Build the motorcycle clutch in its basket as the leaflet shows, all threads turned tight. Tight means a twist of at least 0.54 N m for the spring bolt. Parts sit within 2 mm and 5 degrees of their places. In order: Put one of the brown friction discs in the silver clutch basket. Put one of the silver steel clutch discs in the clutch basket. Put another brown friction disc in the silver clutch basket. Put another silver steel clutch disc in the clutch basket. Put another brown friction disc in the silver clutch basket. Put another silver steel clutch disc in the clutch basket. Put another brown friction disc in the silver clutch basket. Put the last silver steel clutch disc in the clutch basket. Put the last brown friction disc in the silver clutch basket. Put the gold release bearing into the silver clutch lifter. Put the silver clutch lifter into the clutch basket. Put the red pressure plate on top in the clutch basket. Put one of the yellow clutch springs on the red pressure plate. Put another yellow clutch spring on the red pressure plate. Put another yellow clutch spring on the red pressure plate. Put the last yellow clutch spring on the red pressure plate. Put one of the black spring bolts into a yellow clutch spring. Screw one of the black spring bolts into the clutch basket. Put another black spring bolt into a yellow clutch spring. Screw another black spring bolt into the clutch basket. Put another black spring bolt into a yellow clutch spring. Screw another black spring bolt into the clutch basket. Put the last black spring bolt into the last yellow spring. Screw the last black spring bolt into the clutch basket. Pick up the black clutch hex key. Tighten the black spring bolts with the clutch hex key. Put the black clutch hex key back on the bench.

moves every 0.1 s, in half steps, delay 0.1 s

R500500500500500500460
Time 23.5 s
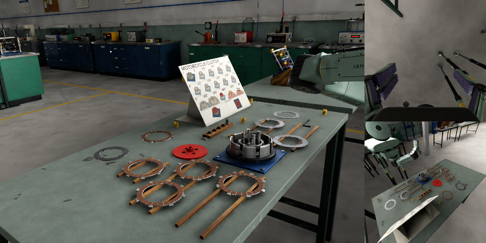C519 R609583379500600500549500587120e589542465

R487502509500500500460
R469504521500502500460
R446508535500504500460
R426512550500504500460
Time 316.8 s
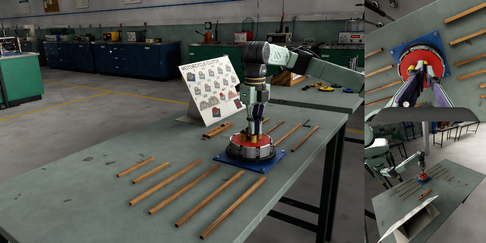C519 R557589489500600500408500460005e614545557

R498500502500618502500
R498500502500616500500e510476498
R498500502500616500500e502494500
R498500502500618500500
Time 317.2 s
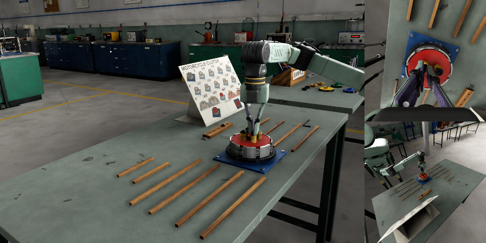C519 R557589489500600500411500546005e616540557

R498500502500620500500
R500500502500620500500e500500502
R500500502502618500500
R500500502500620500500e498504502
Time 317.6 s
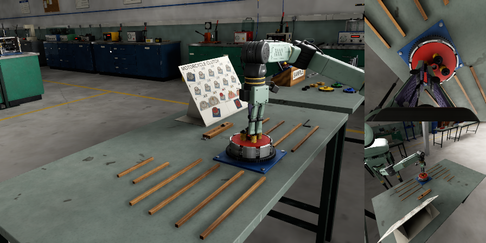C519 R557589490501600500480500598005e616540557

R500500502500620502500
R500500502500618500500e498504502
R500500500500618500500
R502500500502620500500
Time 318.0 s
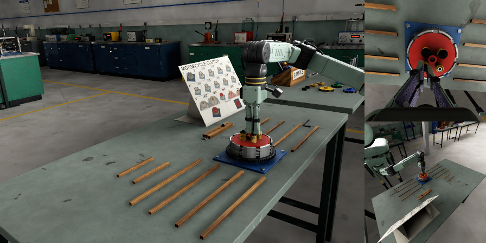C519 R558589490501600499572500569005e616540558

R500500500502620500500e498506500
R500500500500618500500
R500500500500592500512
R500500500500544500500
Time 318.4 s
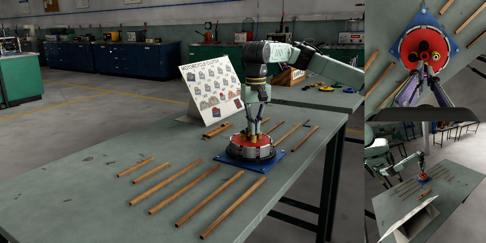C519 R558589489500600500600500498005e616540558

hold
hold
R500500500500500500500
hold
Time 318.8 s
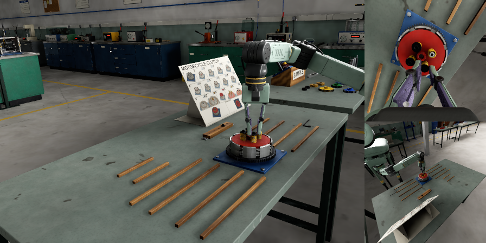C519 R558589489500600499598500479018e616539558

R500500500500474500500
R500498502500426500500e496514503
R500498502500394500500
R498498502500384500500e492522502
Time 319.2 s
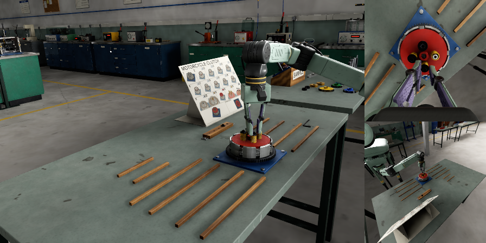C519 R558589490500600499597500525018e615542558

R498500500500380500500
R498502500500380500500e492520500
R498502500500380500500
R498500500500384502500
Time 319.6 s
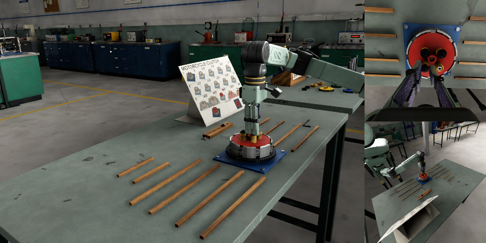C519 R557589490501600500550500587018e614546558

R498500500500384500500e493516497
R498500500502382500500
R498500498500382500500e495512497
R498500498500384500500e502492498
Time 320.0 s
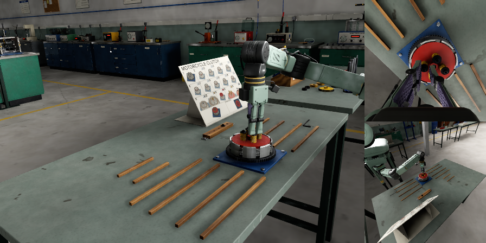C519 R557589490500600500464500593018e612550558

R500500498500382500500e504488499
R500500498500382500500
R500500498500380500500e496512499
R500500498500382500500e502490498
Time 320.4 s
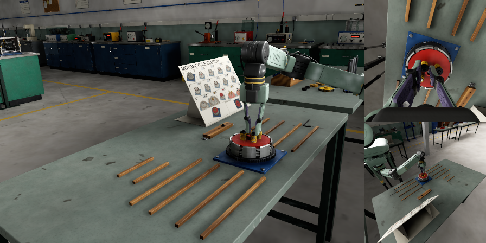C519 R557589489500600500405500530018e612550557

R502500498500382500500e504488501
R502500498500382500500
R500500498500382500500e496514499
R502500498500380500500e504492501
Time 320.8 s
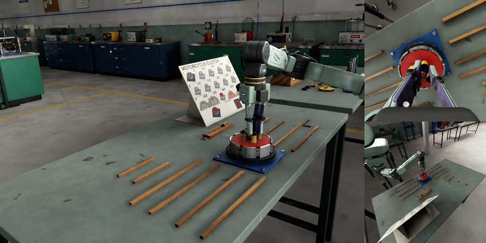C519 R557589489500600500424500435018e612551557

R502500500500384500500e505488503
R502500500500382500500
R502502500498380500500e496514503
R502504500500382500500
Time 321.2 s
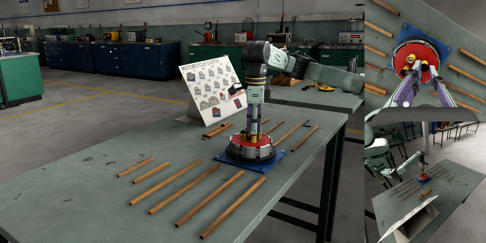C519 R557589489500600500502500400018e612551557

R502500502500408500500
R502500500500458500500
R500502500500488500489
hold
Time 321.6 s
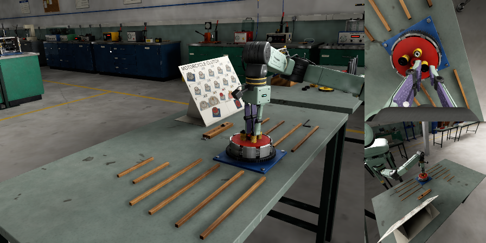C519 R558589489500600500544500410017e611554557

hold
R500500500500502500500
hold
hold
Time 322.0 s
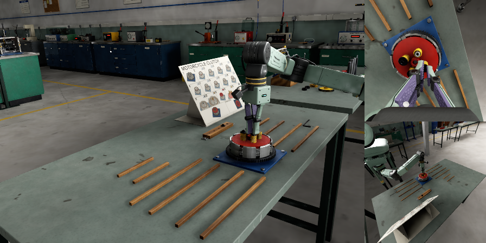C519 R558589489500600500543500410006e611554557

R500500500500526500500e511468504
R498500498500570500500e515454501
R498500498500602500500
R498500498500610500500e508476498
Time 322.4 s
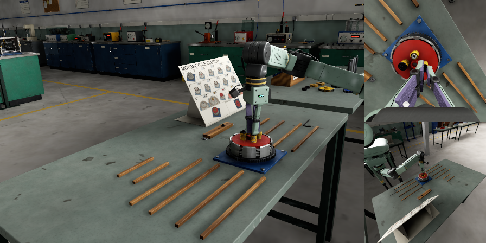C519 R558589489500600500510500400005e613548558

R498500500500612500500
R496500501500612500500
R496500501500612500500
R496500501500614502500
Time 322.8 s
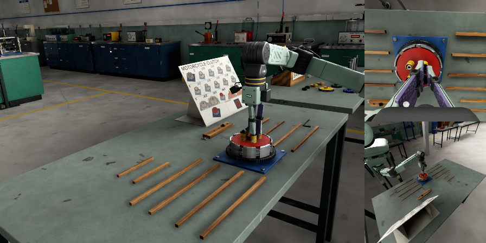C519 R557589489500600500424500435005e614544557

R496500501500612502500e508480500
R496500503500614502500
R496500503500612500500e510476498
R498500502500614500500
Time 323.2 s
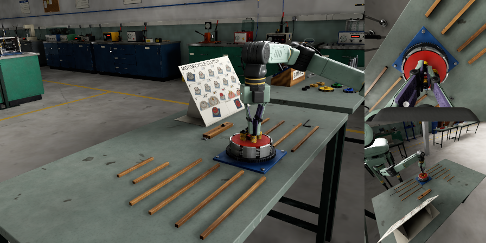C519 R557589489501600500401500515005e616540557

R498500502500612502500e500500502
R498500502500614502500
R498500502500612500500
R498500502500612500500e500504502
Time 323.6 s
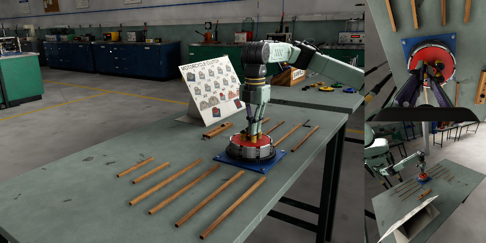C519 R557589490501600500446500584005e616539557

R500500502500614500500
R500500502500614502500
R500500502502614500500e498506502
R500500502500614500500
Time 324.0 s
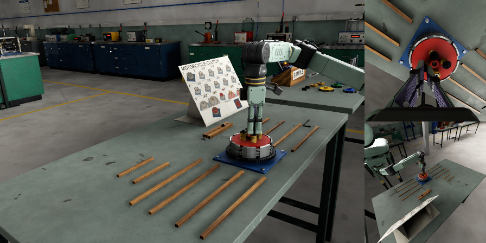C519 R558589490500600500527500596005e616540557

R500502502500616500500e498504502
R500502500500616500500e498504502
R500502500500588500500
R500502502500542500500
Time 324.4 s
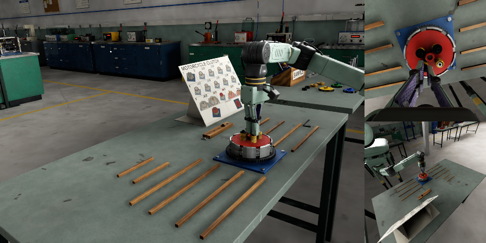C519 R558589489500600499587500549007e616540558

R500502502502510500500
R500502502502502500500
hold
hold
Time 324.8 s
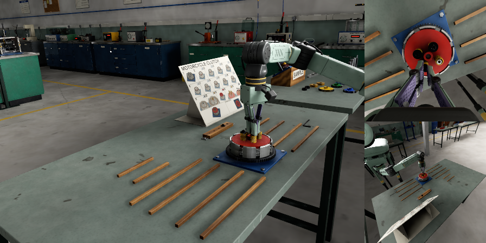C519 R558589489500600500590500544007e616540558

R500502502500500500511
hold
hold
hold
hold
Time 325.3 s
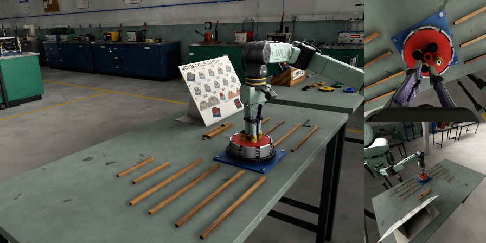C519 R558590490500600500590500544018e616540558

hold
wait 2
R500490500
R500476500
R500466500
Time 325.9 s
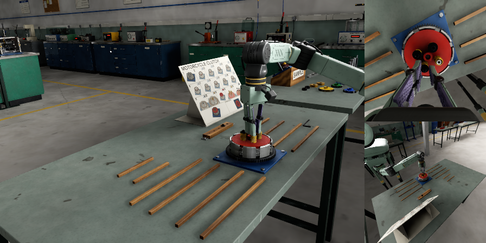C519 R558588490500600500590500544018e616539558

R500466500
R500476500
R500490500
hold
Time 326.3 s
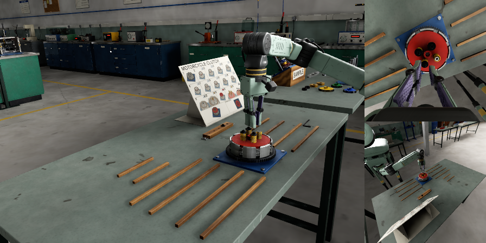C519 R558582490500600500590500544018e617537556

hold
hold
hold
R497506523500478500500
R490510549500456500500e508514529
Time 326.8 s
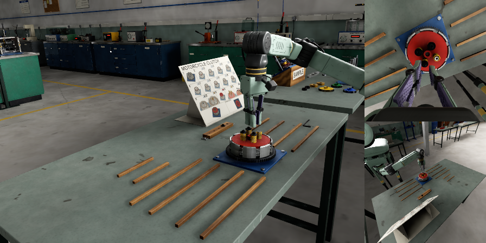C519 R558582492500600500586500550018e617538558

R486512570500438500500e512518540
R484514583500424500500e513524546
R481516589500420500500e516528548
R480516594500418500500e515530546
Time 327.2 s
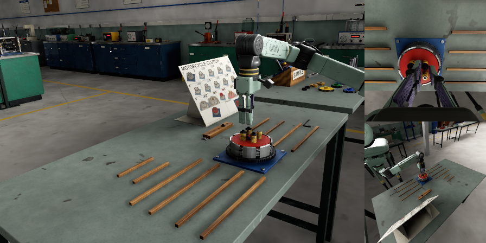C519 R554586509500600500549500587018e620543568

R482516593500416500500e515530542
R483516589502416500500e518524537
R482516591502416500500e517522533
R481514589500418500500e519520531
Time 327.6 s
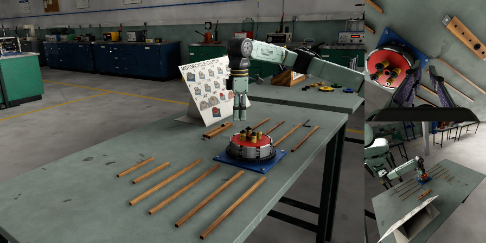C519 R550588526500600500496500600018e623548574

R482516591500416502500
R482516591502416502500
R480516594502416500500
R481516589500418500500e511512516
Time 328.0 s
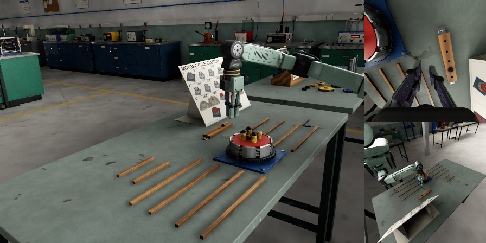C519 R546592549501600500432500573018e627554582

R483516589500418502500e511506516
R483514587502420502500
R486512570502434502500
R489510547500454500500
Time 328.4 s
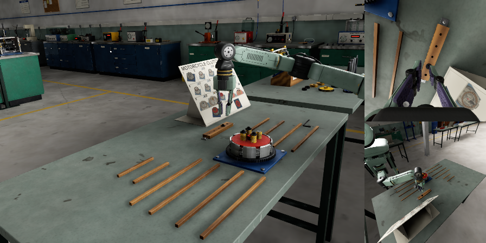C519 R543595566500600500405500530018e628556584

R495504526500476500500
R499500506502492502500
hold
hold
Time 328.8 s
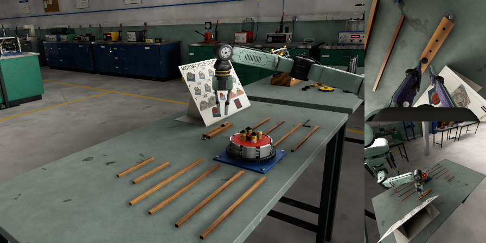C519 R542596570500600500401500514018e628557584

hold
hold
R500500500
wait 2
R498518500
R498538500
R500550500498502498500e502520508
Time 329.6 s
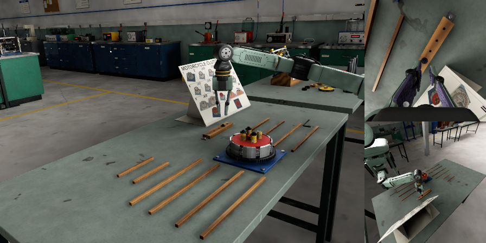C519 R541599570500600500401500515018e628559585

R500550498
R500540498
R500530500
R500516502
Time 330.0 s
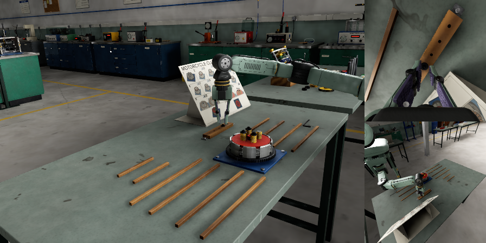C519 R541608570500600499401500515018e629564586

R500504500
hold
R500500500500500500482
hold
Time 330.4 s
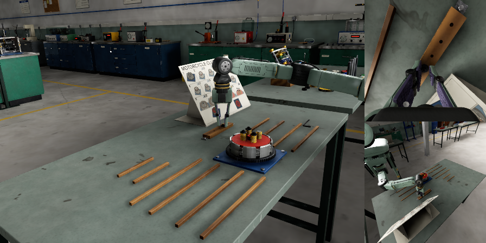C519 R541610570500600499401500515018e629564586

hold
hold
hold
hold
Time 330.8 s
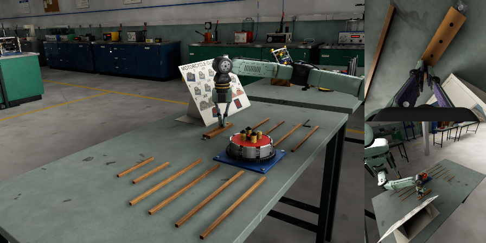C519 R541609570500600499401500515005e629564586

hold
hold
hold
hold
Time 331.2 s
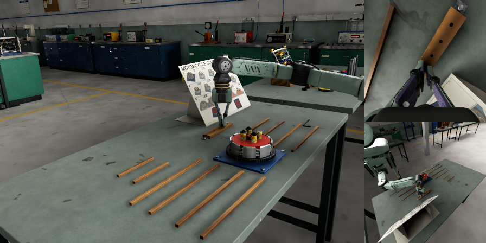C519 R541609570500600499401500515004e629564586

hold
hold
R500480498500498500500
R502460489500492500500
R512454457500472500500
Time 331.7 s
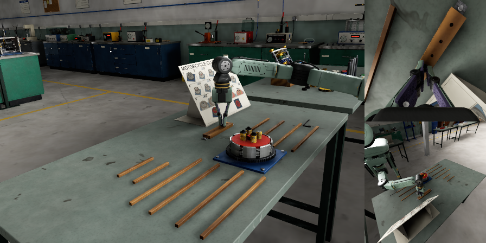C519 R541607570500600499401500514004e629562586

R523460422500450500500e501478496
R527462403500438500500e498474492
R529460394500430500500e495460485
R531462394500430498500e492460479
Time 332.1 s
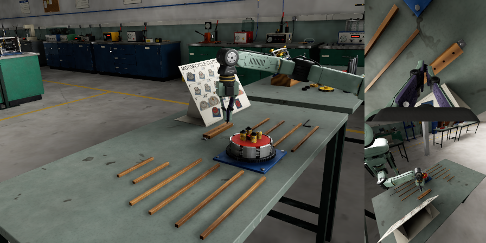C519 R546598553500600500403500476004e628556584

R533460391500428498500e485472475
R531460392500428498500e479482469
R531462390498428498500e474486464
R531468392498428498500e480470461
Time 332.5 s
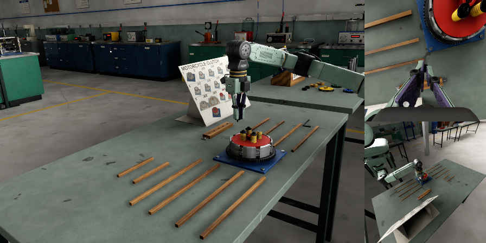C519 R553590532500600501425501434004e626551580

R533476391500428500500e481466459
R531484394500430500500e477480456
R529490402498436498500e473496457
R522494426498452498500e477504466
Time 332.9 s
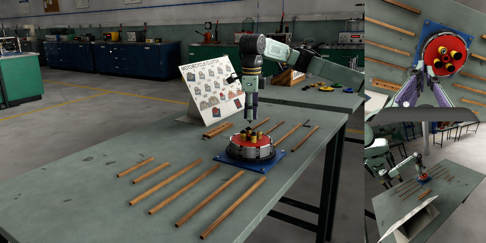C519 R560584506500600501476501403004e619546568

R516498448500466500500e483504475
R507500474500482500500e493498487
Re499500496
hold
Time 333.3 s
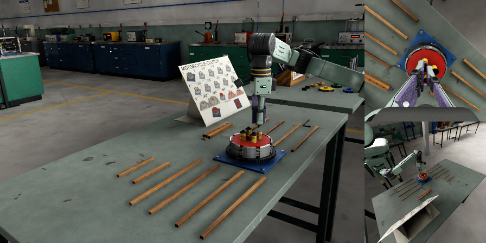C519 R563584496500600501498501400004e617546564

hold
hold
hold
hold
R500510500
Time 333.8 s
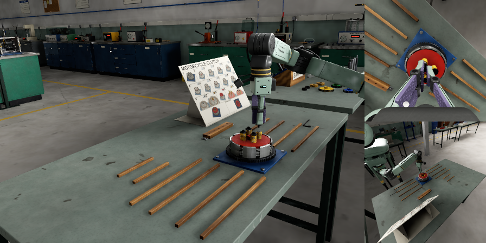C519 R563584496501600500498500400004e617546564

R502522500498500502500
R500526500
R500520500
hold
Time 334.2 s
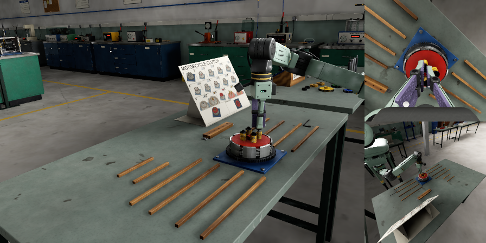C519 R563588496500600500498500400004e617549566

R500504500
hold
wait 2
R498500498500550500500e504488499
R498498498500600500500
